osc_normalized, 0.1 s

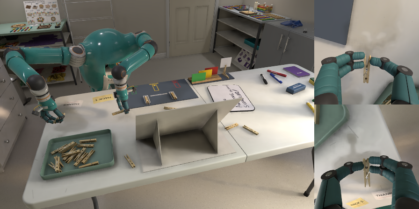R 446 -479 792, 1 7 -100, -77 -64 -5, 9, tips 0 -14 128, 12 12 130, -12 12 130. L 542 -144 774, 0 0 -100, 100 -9 0, 10, tips 0 15 129, 12 -12 130, -12 -12 130. Base. Camera 1426 -489 1451, -70 44 -57, 55 83 -3

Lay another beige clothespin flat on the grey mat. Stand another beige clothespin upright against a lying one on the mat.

[0.001, 0.005, 0.112, 0.077, 0.030, -0.222, 1.00, 0.000, 0.000, 0.000, 0.000, 0.000, 0.000, 0.000, 0.000, 0.000, -0.001, 0.041, 0.071, 0.001, 0.000, -0.096, 1.00, 0.000, 0.000, 0.000, 0.000, 0.000, 0.000, 0.000, 0.000, 0.000, 0.000, 0.000, 0.000]
